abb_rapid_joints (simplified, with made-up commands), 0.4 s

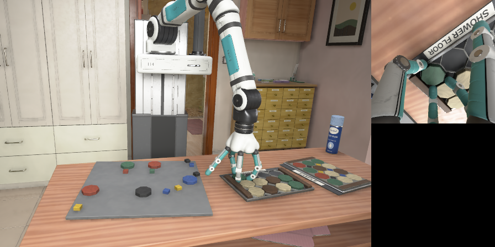R joints -26 63 91 0 25 14, 547 244 24, 0 0 -100, 98 21 0, 48, tips 0 -32 147, 99 -33 140, 19 26 147, -19 26 147, -101 -32 139. Torso joints 861. Base. Camera 1347 -52 412, -96 13 -26, 13 99 4
MoveAbsJ [-26.5,63.4,91.1,0.1,25.3,14.1], v10, fine, tool0;
g_MoveTo 48.1;
Set_thumb [0.0,-31.9,147.0];
Set_index [99.4,-32.5,140.1];
Set_middle [19.3,25.7,146.9];
Set_ring [-19.0,25.9,146.9];
Set_little [-100.6,-32.4,139.5];
Set_torso [860.9];
Set_base [0.0,0.0,0.0];

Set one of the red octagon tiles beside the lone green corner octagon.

MoveAbsJ [-26.4,61.8,92.3,0.1,25.7,13.9], v30, fine, tool0;
g_MoveTo 50.4;
Set_thumb [0.0,-33.0,147.0];
Set_index [100.0,-32.6,140.5];
Set_middle [20.3,27.1,146.9];
Set_ring [-20.2,27.2,146.9];
Set_little [-100.5,-32.3,139.5];
